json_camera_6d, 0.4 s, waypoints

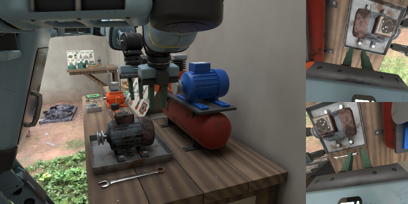R 14 7 676, -2 91 41, 95 -11 29, 26. L -63 -21 857, 8 99 10, -95 11 -30, 24. Base. Camera 378, -2 -97 -26
{"right": {"position": [0.014, 0.007, 0.676], "rotation": [-0.304, -0.393, 0.868, 0.952, -0.107, 0.286], "gripper": 0.026}, "left": {"position": [-0.063, -0.021, 0.857], "rotation": [0.304, 0.072, -0.950, -0.949, 0.111, -0.295], "gripper": 0.024}, "base": [0.000, 0.000, 0.000]}

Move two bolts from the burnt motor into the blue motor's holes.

{"right": {"position": [-0.024, 0.075, 0.701], "rotation": [-0.305, -0.394, 0.867, 0.952, -0.106, 0.287], "gripper": 0.030}, "left": {"position": [-0.115, 0.048, 0.859], "rotation": [0.305, 0.072, -0.950, -0.949, 0.113, -0.296], "gripper": 0.032}, "base": [0.000, 0.000, 0.000]}
